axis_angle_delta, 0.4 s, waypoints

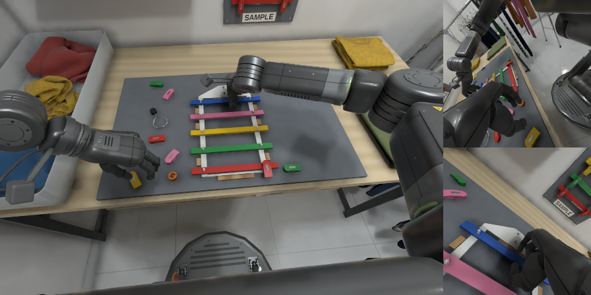R 589 -86 23, 3 4 -100, 100 2 3, 15, tips 17 26 106, 17 67 108, 6 44 64, -10 41 57, -22 40 52. L 300 162 104, 0 0 -100, -7 100 0, 31, tips 15 -24 125, 23 -70 125, 6 -70 125, -10 -40 66, -22 -39 60. Base. Head -5 54. Camera 104 -6 521, 52 -6 -86, -9 -100 1

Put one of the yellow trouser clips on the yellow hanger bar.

right position: 3.0 -0.3 5.0; rotation: -0.22 0.09 -0.97 7.5; gripper: 1.6; thumb: 0.0 0.0 0.0; index: 0.0 0.1 0.0; middle: 0.0 -0.1 0.9; ring: 0.0 -0.1 0.6; little: 0.1 -0.1 0.7
left position: 0.0 -0.1 0.0; rotation: 0.88 -0.47 -0.01 0.1; thumb: 0.1 0.0 0.0; index: 0.1 0.0 0.0; middle: 0.0 0.0 0.0; ring: 0.0 0.0 0.0; little: 0.0 0.0 -0.1
base: -0.1 0.0 0.0
head: 0.0 -0.1
